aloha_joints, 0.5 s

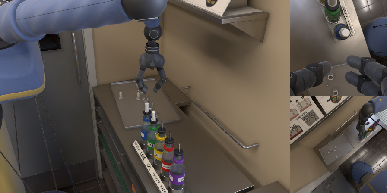R joints 113 48 -119 124 -73 9 7, 618 -261 298, -4 1 -100, -92 40 4, 24, tips 0 -24 176, 15 23 178, -15 22 178. Torso joints 905. Base. Camera 197 -1327 919, 30 81 -50, 94 -35 0
[1.977, 0.832, -2.070, 2.167, -1.270, 0.149, 0.120, 0.15, 0.000, -0.024, 0.176, 0.015, 0.023, 0.178, -0.015, 0.022, 0.178, 0.905, 0.000, 0.000, 0.000]

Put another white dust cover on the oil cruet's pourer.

[1.862, 0.614, -2.042, 2.088, -1.198, 0.085, 0.206, 0.16, 0.000, -0.024, 0.176, 0.015, 0.023, 0.178, -0.015, 0.022, 0.178, 0.904, 0.000, 0.000, 0.000]
